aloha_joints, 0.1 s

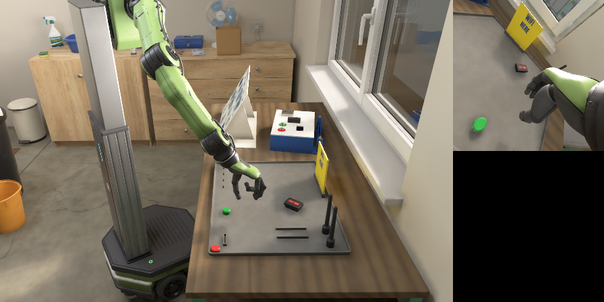R joints -51 66 57 11 79, 153 -695 107, -10 -13 -99, 92 -39 -4, 40, tips 15 19 124, 24 74 125, 6 74 125, -10 40 66. Torso joints 870. Base. Camera -377 -1509 825, 43 76 -49, 87 -50 -2
[-0.882, 1.156, 1.003, 0.192, 1.379, 0.42, 0.015, 0.019, 0.124, 0.024, 0.074, 0.125, 0.006, 0.074, 0.125, -0.010, 0.040, 0.066, 0.870, 0.000, 0.000, 0.000]

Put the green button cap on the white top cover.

[-0.885, 1.162, 1.004, 0.192, 1.385, 0.42, 0.015, 0.019, 0.125, 0.024, 0.074, 0.125, 0.006, 0.074, 0.126, -0.009, 0.040, 0.066, 0.854, 0.000, 0.000, -0.001]
